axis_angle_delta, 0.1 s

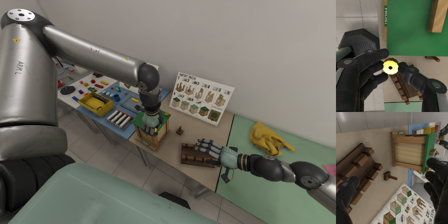R 386 -65 192, 18 80 -57, 11 56 82, 109, tips 0 -64 145, 23 63 147, 0 63 147, -23 63 147. L 407 199 238, 4 5 -100, 96 -26 3, 20, tips 0 18 144, 23 -14 145, 0 -20 147, -23 -13 145. Base. Head 20 48. Camera 128 26 729, 63 22 -75, 34 -94 0

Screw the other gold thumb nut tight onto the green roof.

right position: 0.0 0.0 0.0; gripper: 11.0; thumb: 0.0 0.0 0.0; index: 0.0 0.0 0.0; middle: 0.0 0.0 0.0; ring: 0.0 -0.1 0.1
left position: 0.5 1.6 0.1; rotation: -0.05 -0.05 1.00 22.0; gripper: 0.5; thumb: 0.0 -0.6 -0.2; index: 0.0 0.0 0.0; middle: 0.0 0.9 -0.2; ring: 0.0 0.0 0.0
base: 0.0 0.0 0.0
